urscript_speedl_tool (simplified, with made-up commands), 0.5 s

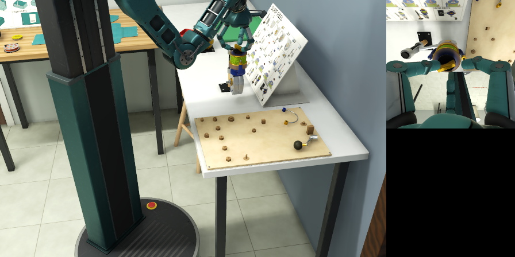R 142 644 1423, 0 100 0, -37 0 -93, 47, tips 0 -31 140, 28 16 141, -28 16 141. Base. Camera 883, -2 57 82, 100 3 0

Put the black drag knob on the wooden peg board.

speedl(in_tool([0.004, -0.018, 0.035, 0.00, 0.00, 0.00]), a=5)
rq_move(182)
set_thumb([0.000, -0.010, -0.006])
set_index([0.015, 0.007, -0.006])
set_middle([-0.015, 0.007, -0.006])
set_base([0.000, 0.000, 0.000])
